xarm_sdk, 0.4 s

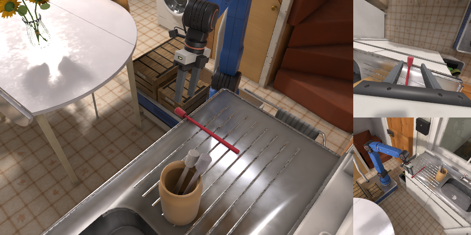R 441 -616 65, 7 -31 -95, -1 95 -31, 61. Camera 911 -1145 762, -45 47 -75, 72 69 0
arm.set_servo_cartesian([441.5, -616.4, 64.7, -162.0, 3.3, -178.0])
arm.set_gripper_position(405)

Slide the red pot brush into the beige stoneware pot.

arm.set_servo_cartesian([448.2, -637.2, 26.7, -162.3, 3.5, -178.5])
arm.set_gripper_position(372)
